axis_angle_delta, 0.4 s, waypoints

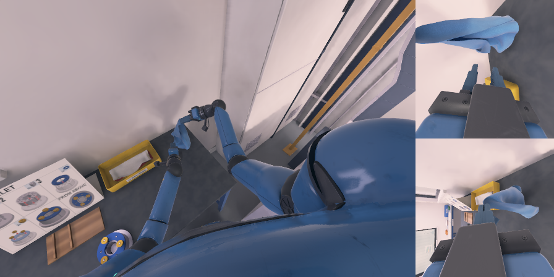R 679 -118 280, 37 79 -49, 31 -60 -74, 2. L 617 -21 149, 88 -11 -46, -43 22 -88, 32. Base. Camera 98 -28 906, 54 -22 -81, -38 -92 0

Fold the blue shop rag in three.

right position: -0.4 0.0 0.1; rotation: 0.61 -0.56 0.56 0.1; gripper: 0.2
left position: 1.3 -3.1 -1.6; rotation: 0.61 -0.20 -0.77 7.5
base: 0.0 0.0 0.0
